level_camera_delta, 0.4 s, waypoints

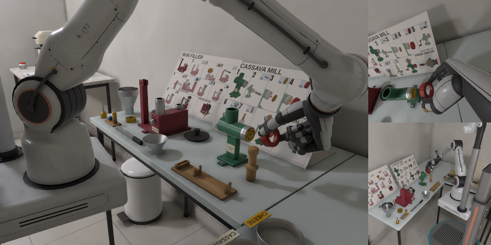R 247 300 719, -58 61 54, 82 41 41, 32, tips 21 30 176, 22 103 178, 9 64 89, -14 61 80, -31 60 72. Base. Camera 435, 0 35 94, 100 0 0

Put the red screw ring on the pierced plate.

R486516517534495506485t501520496i502480496m500500500r500500500l501500500 B500500500
